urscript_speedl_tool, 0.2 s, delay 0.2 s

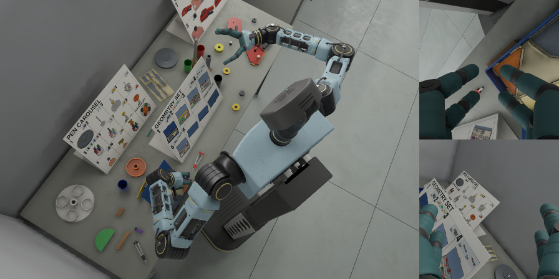R 166 1167 848, -95 8 -31, -31 -41 86, 112, tips 19 -66 131, 19 66 131, -19 66 131, -19 -66 131. L 25 1492 338, 51 85 14, -82 53 -23, 22, tips 18 19 131, 19 -19 131, -19 -19 131, -19 19 131. Base. Camera 1560, 9 93 34, 100 -9 0

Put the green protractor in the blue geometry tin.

speedl(in_tool([0.000, 0.000, 0.000, 0.00, 0.00, 0.00]), a=5) # right
rq_move(0) # right
set_thumb([0.000, 0.000, 0.000]) # right
set_index([0.000, 0.000, 0.000]) # right
set_middle([0.000, 0.000, 0.000]) # right
set_ring([0.000, 0.000, 0.000]) # right
speedl(in_tool([0.001, 0.002, 0.002, 0.00, 0.00, 0.00]), a=5) # left
rq_move(204) # left
set_thumb([0.000, 0.000, 0.000]) # left
set_index([0.000, 0.000, 0.000]) # left
set_middle([0.000, 0.000, 0.000]) # left
set_ring([0.000, 0.000, 0.000]) # left
set_base([0.000, 0.000, 0.00])
